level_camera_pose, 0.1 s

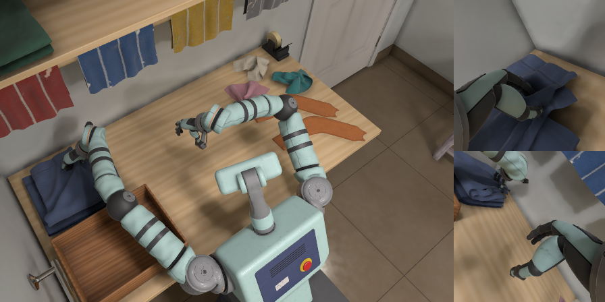R -116 1049 764, -8 100 5, -83 -9 55, 60, tips 13 3 104, 18 76 106, 4 75 105. L -540 1199 751, -12 97 21, 88 0 48, 30, tips 13 -21 104, 17 -60 105, 4 -66 105. Base. Camera 2052, 1 83 56, 100 -2 0
R471762441492600505417491555060t500500500i500500500m500500500 L365800438488597521588500548030t500500500i500500500m500500500 B500500500

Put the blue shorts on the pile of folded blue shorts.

L365799438489597521588500548030t500501500
